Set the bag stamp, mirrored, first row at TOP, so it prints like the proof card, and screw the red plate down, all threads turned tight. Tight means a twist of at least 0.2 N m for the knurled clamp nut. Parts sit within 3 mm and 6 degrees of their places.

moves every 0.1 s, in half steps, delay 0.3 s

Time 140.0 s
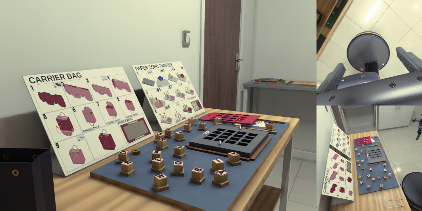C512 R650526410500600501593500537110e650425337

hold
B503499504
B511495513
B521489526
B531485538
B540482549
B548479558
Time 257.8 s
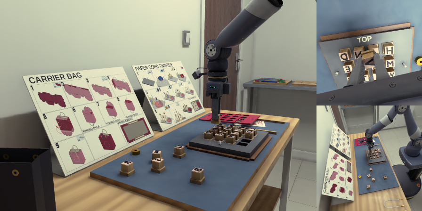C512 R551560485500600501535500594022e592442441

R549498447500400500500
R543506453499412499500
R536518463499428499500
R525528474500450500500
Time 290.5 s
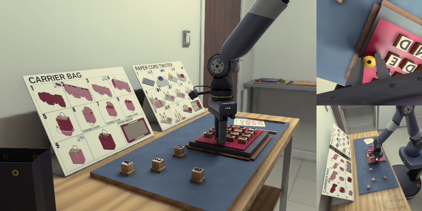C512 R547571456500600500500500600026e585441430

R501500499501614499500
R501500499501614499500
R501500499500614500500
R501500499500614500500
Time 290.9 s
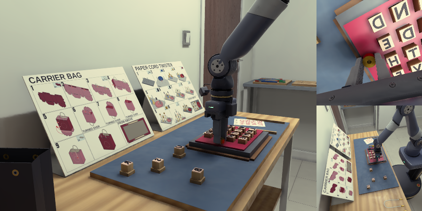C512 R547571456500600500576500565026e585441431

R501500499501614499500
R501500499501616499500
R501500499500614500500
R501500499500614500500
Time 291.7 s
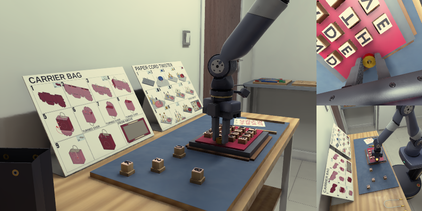C512 R547571456500600500552500414026e585441431

R500500500500574500500
R500500500500540500500
R500500500500514500500
hold
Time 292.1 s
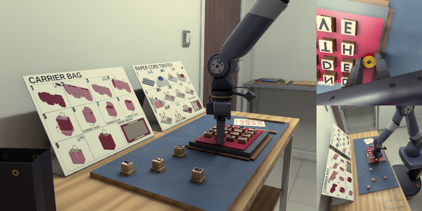C512 R547571456500600500479500402026e585441431

hold
R500500500500498500510
R500500500500498500506
R501500499500494500500
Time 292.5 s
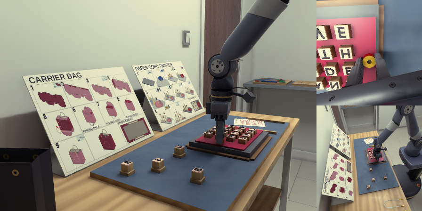C512 R547571456500600500467500406026e585441431

R503500500500472500500
R503498500500444500500
R501498501500418500500
R500498500500400500500
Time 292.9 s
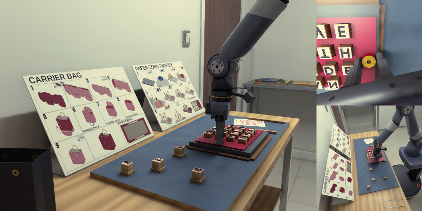C512 R547571456500600500471500404032e585441431

R501500499500392500500
R501498499499388501500
R503498500499388501500
R501498501500390500500
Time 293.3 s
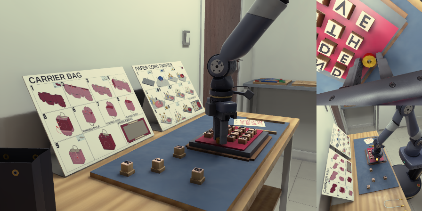C512 R547571456500600500535500406032e585441431

R501500501500390500500
R501500499499392501500
R501500499499388501500
R501498501500390500500
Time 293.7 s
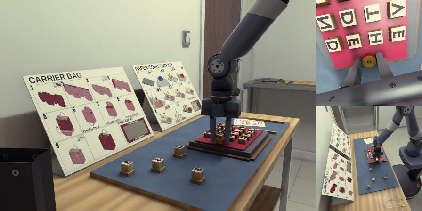C512 R547571456500600501593500464032e585441430

R501498501500390500500
R501500499500390500500
R501500499500390500500
R501500499500388500500
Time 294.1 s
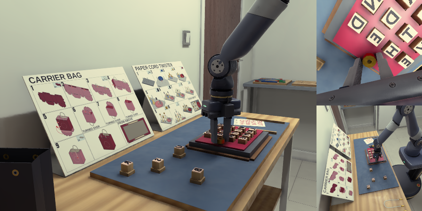C512 R547571456500600500589500545032e585441431

R501498501500392500500
R501498501499392501500
R501498501499390501500
R501500499500390500500
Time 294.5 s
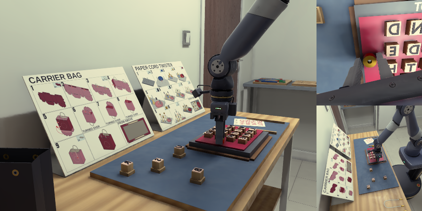C512 R547571456500600501535500594032e585441430

R501500499500390500500
R501500499500390500500
R501498501500390500500
R501498501500392500500
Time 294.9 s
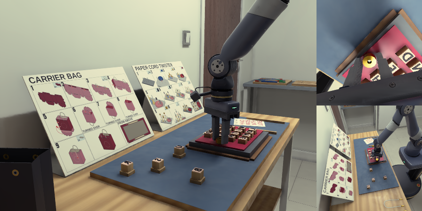C512 R547571456500600500446500584032e585441431

R501500501499408501500
R501500499499430501500
R501498499500460500500
hold
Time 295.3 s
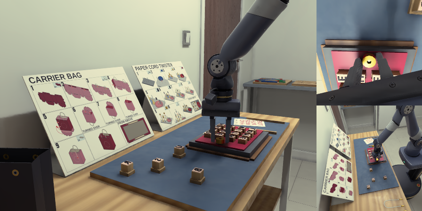C512 R547571456500600500402500519032e585441431

hold
hold
R501500501500500500468
hold
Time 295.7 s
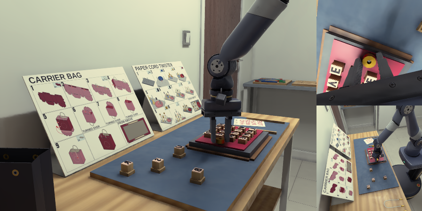C512 R547571456500600500400500494032e585441431

hold
hold
R501498499500516500500
R501498499500542500500
R501498499501570501500
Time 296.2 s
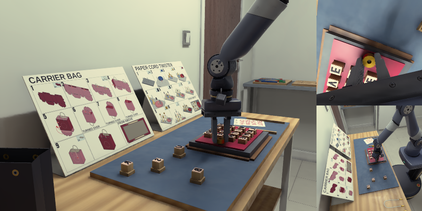C512 R547571456500600500400500493024e585441431

R501498499500594500500
R501500499500606500500
R501500499501608499500
R501500499501612499500
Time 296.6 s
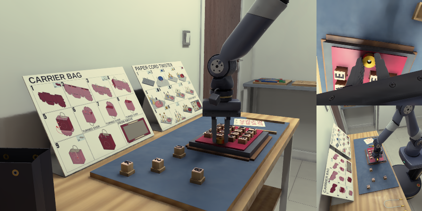C512 R547571456500600500401500515024e585441431

R501500499500610500500
R501500499500608500500
R501500499501608499500
R501500499501612499500
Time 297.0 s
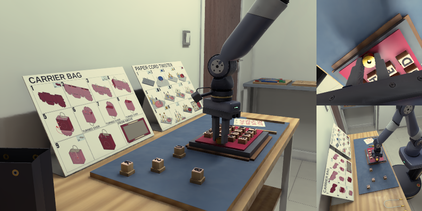C512 R547571456500600500451500587024e585441431

R501500499500610500500
R501500499500610500500
R501500499501610499500
R501500499501612499500
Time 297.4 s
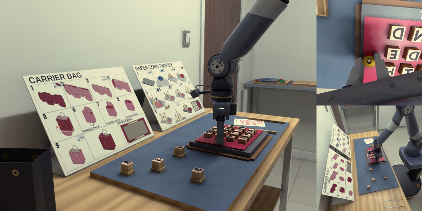C512 R547571456500600500532500595024e585441431

R501500499501612499500
R501500499501610499500
R501500499501610499500
R501500499500612500500
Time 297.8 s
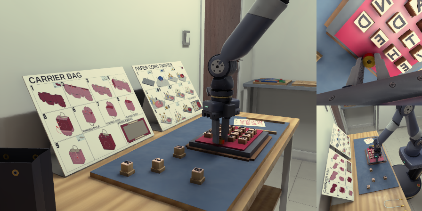C512 R547571456500600500592500540024e585441431

R501500499500612500500
R501500499499608499500
R501500499499610499500
R501500499501594499500
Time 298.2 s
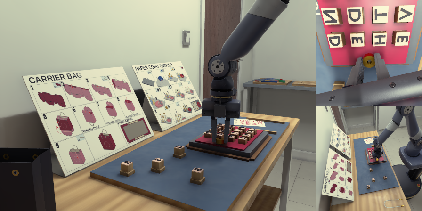C512 R547572456500600500591500458024e585441431

R501500499500564500500
R501500499499544499500
R501500499499538499500
R501500499500536500500
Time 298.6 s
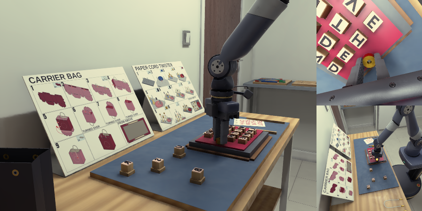C512 R547572456500600500535500406024e585441431

R501500499500536500500
R501500499500544500500
R501500499500556500500
R501500499500548500500
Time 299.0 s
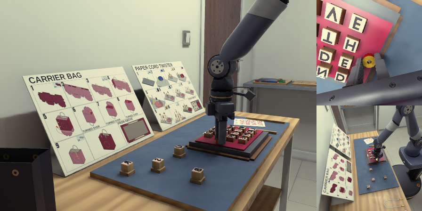C512 R547572456500600500505500400024e585441431

hold
R501498499500504500500
hold
hold
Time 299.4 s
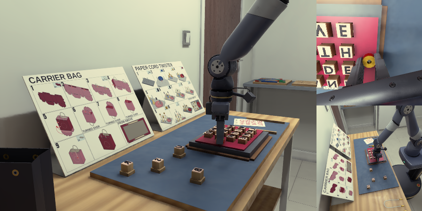C512 R547572456500600500469500405024e585441431

R501498499500500500510
R501498499500500500507
hold
hold
R501500501500484500500
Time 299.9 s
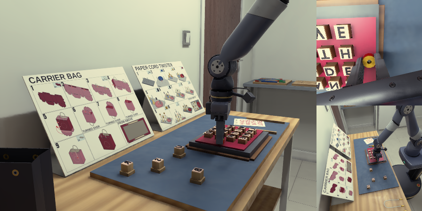C512 R547572456500600500467500406026e585441431

R501500501500458500500
R500500500500430500500
R500498500499408501500
R501498501499396501500
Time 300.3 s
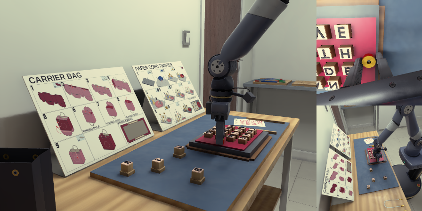C512 R547572456500600500472500404031e585441431

R503500500500392500500
R501500499500392500500
R501498499500392500500
R501498501499392501500
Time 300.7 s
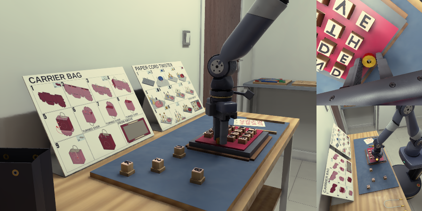C512 R547571456500600500536500407031e585441431

R501500501499390501500
R501500501500390500500
R501500499500392500500
R501498499500392500500
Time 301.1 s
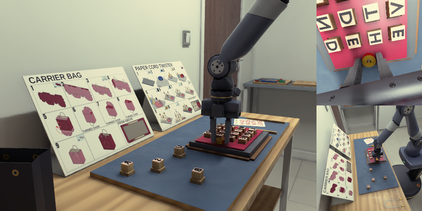C512 R547571456500600500593500463031e585441431

R503498500500392500500
R501498501499390501500
R500500500497390500500
R500500500500388500500
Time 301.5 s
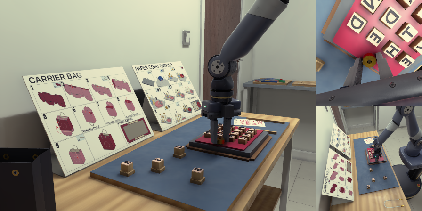C512 R547572456500600501590500544031e585441431

R501500499500390500500
R503498500500392500500
R501498501499390501500
R503498500499388501500
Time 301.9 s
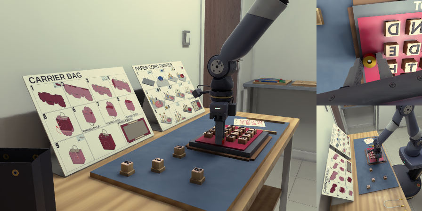C512 R547572456500600500527500596031e585441431

R501500499500390500500
R500500500500392500500
R500500500499392501500
R503498500499390501500
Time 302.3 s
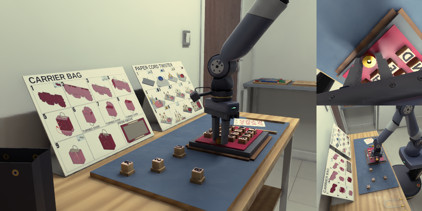C512 R547571456500600500447500585031e585441431

R503498500500390500500
R501500501500402500500
R500500500499418501500
R501498499499446501500
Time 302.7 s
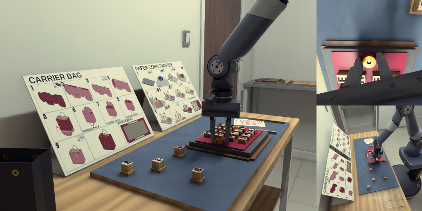C512 R547572456500600499402500518031e585441431

R503498500501476501500
hold
R500500500500500500500
hold
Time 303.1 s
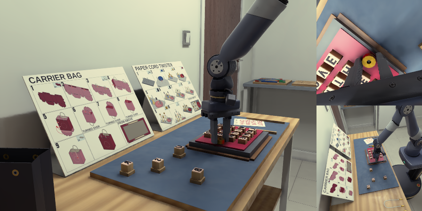C512 R547572456500600499408500461031e585441431

hold
R503498500500500500469
hold
hold
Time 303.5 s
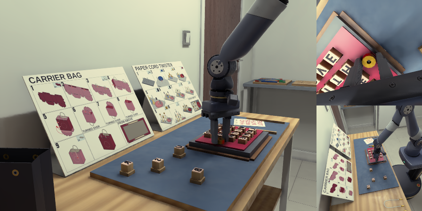C512 R547572456500600500410500456031e585441431

hold
hold
hold
R500500500500516500500
